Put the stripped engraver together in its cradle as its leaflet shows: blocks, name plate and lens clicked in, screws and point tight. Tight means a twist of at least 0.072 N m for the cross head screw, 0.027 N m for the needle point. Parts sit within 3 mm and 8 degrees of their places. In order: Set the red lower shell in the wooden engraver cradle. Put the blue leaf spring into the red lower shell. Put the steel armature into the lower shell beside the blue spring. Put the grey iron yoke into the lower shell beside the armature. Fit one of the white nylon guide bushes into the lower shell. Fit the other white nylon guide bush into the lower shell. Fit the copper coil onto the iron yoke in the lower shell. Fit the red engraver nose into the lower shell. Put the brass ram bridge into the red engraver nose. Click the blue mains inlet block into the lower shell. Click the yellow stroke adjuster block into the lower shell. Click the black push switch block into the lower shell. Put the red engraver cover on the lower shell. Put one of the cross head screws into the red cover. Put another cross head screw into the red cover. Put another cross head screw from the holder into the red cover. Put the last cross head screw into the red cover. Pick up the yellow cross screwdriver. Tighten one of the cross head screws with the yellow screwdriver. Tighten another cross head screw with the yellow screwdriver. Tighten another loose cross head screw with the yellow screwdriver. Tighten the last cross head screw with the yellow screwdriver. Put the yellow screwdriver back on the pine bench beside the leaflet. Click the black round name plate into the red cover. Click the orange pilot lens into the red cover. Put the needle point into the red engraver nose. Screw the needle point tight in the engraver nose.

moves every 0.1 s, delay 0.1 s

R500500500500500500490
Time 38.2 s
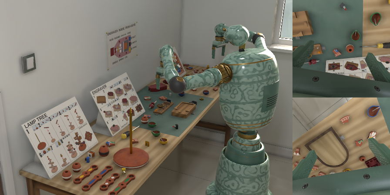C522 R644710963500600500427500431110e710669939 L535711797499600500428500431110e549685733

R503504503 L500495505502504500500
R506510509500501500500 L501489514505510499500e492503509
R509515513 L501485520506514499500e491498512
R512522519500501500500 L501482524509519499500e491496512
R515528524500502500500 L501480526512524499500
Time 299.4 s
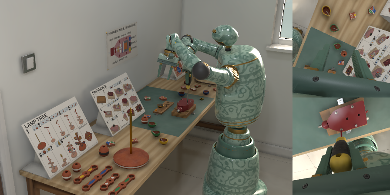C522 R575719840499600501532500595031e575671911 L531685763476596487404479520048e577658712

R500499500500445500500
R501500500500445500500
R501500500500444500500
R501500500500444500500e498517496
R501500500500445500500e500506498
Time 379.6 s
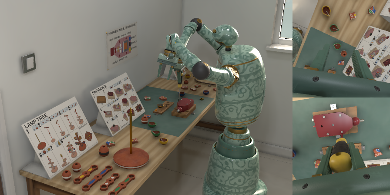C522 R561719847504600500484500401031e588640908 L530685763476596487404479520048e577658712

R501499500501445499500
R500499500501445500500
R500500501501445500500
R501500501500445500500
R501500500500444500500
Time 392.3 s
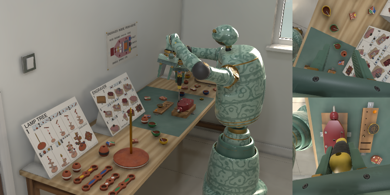C522 R560722847497600494405499531031e576687917 L531685763476596487404479520048e577658712

R500504501501521499500
R500504501501521499500
R500504501501521499500
R501503501501521499500
R501504501501522499500
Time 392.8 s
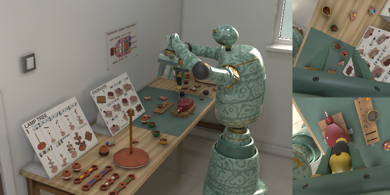C522 R560722847496600495421500561031e577683918 L531685763476596487404479520048e577658712

R501504501501522499500
R501504501501521499500
R501503501501516499500
R500500500500494500500
R500500500500488500500
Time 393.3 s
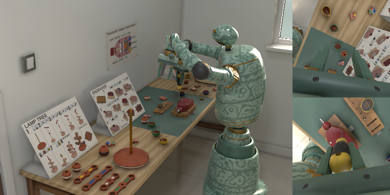C522 R560722847495600496439500579031e577679919 L531686763476596487404479520048e577658712

hold
hold
hold
R500501500500507500500
R500502500500513500500
R500502500500515500500
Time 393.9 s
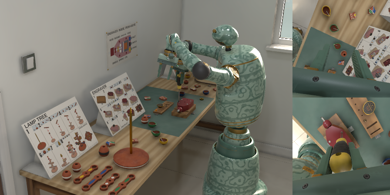C522 R560722847495600496441500581031e577678918 L531685763476596487404479520048e577658712

R500502500500514500500
R500502500500509500500
R501502500500503501500
R501501500500495501500
R500500500500490500500
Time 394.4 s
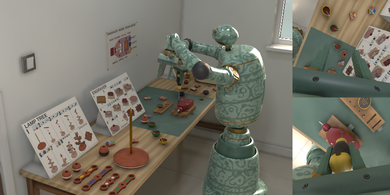C522 R560722847494600497453500588031e577676918 L531685763476596487404479520048e577658712

R500499500500492500500
R500497500
R501495500
R500494500
R500496500
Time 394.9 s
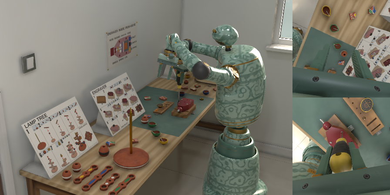C522 R560721847494600497445500583031e577676918 L531685763476596487404479520048e577658712

hold
R501499500
hold
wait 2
R501493500500496500500
R503488500500489501500
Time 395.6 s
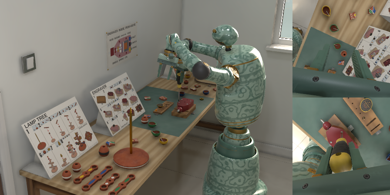C522 R560720847494600497444500583031e578675918 L531685763476596487404479520048e577658712

R512491502500473501500
R521497505500458500500
R525500507501451499500
R525500507501450499500e500522504
R525499507500450500500
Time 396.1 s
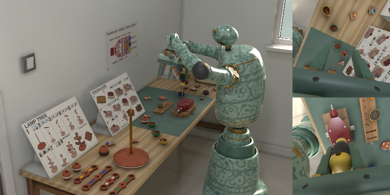C522 R567717849496600495408499540031e578680921 L531685763476596487404479520048e577658712

R526500507500449500500
R526500507501449499500
R524500507501449499500
R515502504501449500500
R506504502501453500500
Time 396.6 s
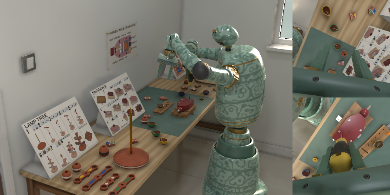C522 R581717853502600495420499440031e578691921 L531685763476596487404479520048e577658712

R501503500501471499500
R500501500500490499500
R501500500
hold
hold
